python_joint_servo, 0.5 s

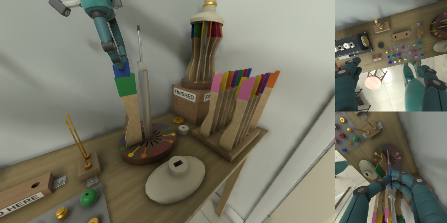R joints 110 27 -77 68 -86 100 -108, 522 -15 1035, 5 -18 -98, 99 -14 7, 0, tips 0 -8 144, 12 7 146, -12 7 146. L joints 94 97 -54 121 -64 102 -39, 340 322 1126, 1 -1 -100, 0 -100 1, 126, tips 0 75 145, 12 -74 147, -12 -74 147. Torso joints 473. Base. Head -19 27. Camera 194 -30 1054, 84 -29 -45, -32 -95 0
right.servo_j([1.918, 0.476, -1.349, 1.195, -1.499, 1.743, -1.882])
right.gripper.move(0.000)
right.move_thumb(0.000, -0.008, 0.144)
right.move_index(0.012, 0.007, 0.146)
right.move_middle(-0.012, 0.007, 0.146)
left.servo_j([1.632, 1.699, -0.942, 2.111, -1.108, 1.782, -0.682])
left.gripper.move(0.126)
left.move_thumb(0.000, 0.075, 0.145)
left.move_index(0.012, -0.074, 0.147)
left.move_middle(-0.012, -0.074, 0.147)
torso.move(0.473)
base.move(0.000, 0.000, 0.000)
head.move(-0.330, 0.471)

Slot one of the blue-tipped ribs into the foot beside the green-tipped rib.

right.servo_j([1.908, 0.470, -1.353, 1.193, -1.505, 1.732, -1.879])
right.gripper.move(0.001)
right.move_thumb(0.000, 0.010, 0.134)
right.move_index(0.012, -0.008, 0.139)
right.move_middle(-0.012, -0.007, 0.138)
head.move(-0.329, 0.469)
